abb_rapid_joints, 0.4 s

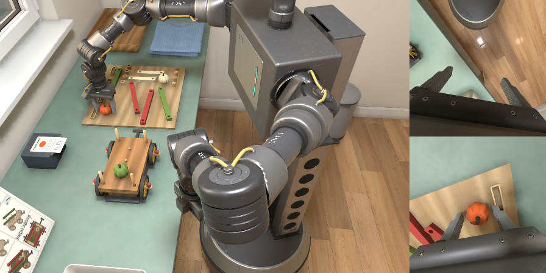R joints 88 33 -124 63 -57 13 -121, 605 -396 800, 0 0 -100, 91 -40 0, 66. L joints 113 45 -126 140 -65 -4 -157, 364 298 940, 0 0 -100, -41 91 0, 110. Torso joints 746. Base. Camera 451 776 1761, -17 -67 -72, -97 24 0
T_ROB_R: MoveAbsJ [87.7,32.9,-123.9,63.1,-56.9,13.4,-121.3], vmax, fine, tool0;
T_ROB_R: g_MoveTo 65.9;
T_ROB_L: MoveAbsJ [112.8,44.8,-126.2,139.7,-65.0,-4.1,-157.2], vmax, fine, tool0;
T_ROB_L: g_MoveTo 110.0;
Set_torso [745.5];
Set_base [0.0,0.0,0.0];

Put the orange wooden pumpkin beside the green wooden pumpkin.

T_ROB_R: MoveAbsJ [87.6,32.9,-123.9,63.2,-56.8,13.2,-121.3], vmax, fine, tool0;
T_ROB_R: g_MoveTo 38.3;
